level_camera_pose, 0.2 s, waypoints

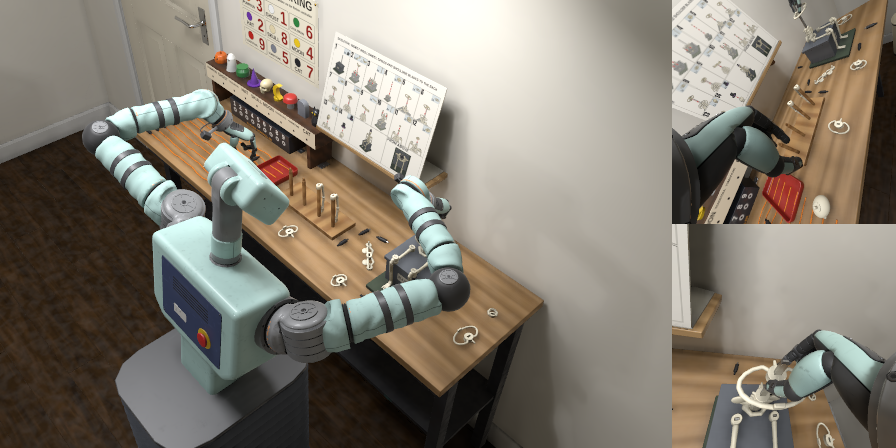R 266 1170 1283, -7 93 36, 98 -1 20, 11, tips 13 22 104, 13 54 106, 6 38 54. L -252 1159 1529, 0 100 -1, -99 0 -13, 14, tips 13 -21 105, 13 -58 106, 6 -37 62. Base. Camera 1409, 1 68 73, 100 -1 0
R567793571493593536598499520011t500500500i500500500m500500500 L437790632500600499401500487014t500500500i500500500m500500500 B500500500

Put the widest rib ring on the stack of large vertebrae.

R567799571493593536598499520000t501507498i501493498
